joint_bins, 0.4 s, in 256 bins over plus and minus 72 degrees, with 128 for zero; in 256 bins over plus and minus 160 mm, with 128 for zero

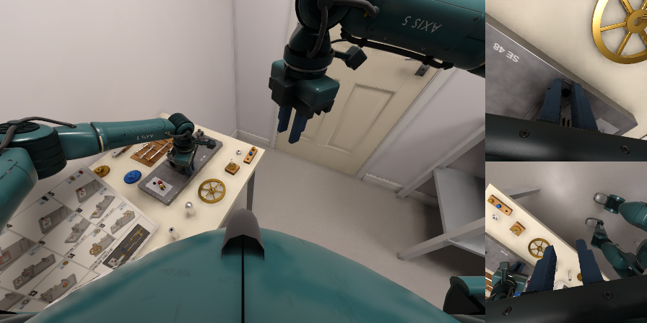R joints 101 33 -83 109 -76 99 -40, 395 -93 343, -1 1 -100, -88 -47 1, 28. L joints 74 29 -102 72 -101 71 -49, 527 196 41, 0 8 -100, -99 10 0, 14. Torso joints 489. Base. Head 0 50. Camera 106 0 593, 64 0 -77, 0 -100 0

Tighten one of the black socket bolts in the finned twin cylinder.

128 128 128 128 128 128 128 64 126 126 132 122 130 132 170 0 128 128 128 128 128 128
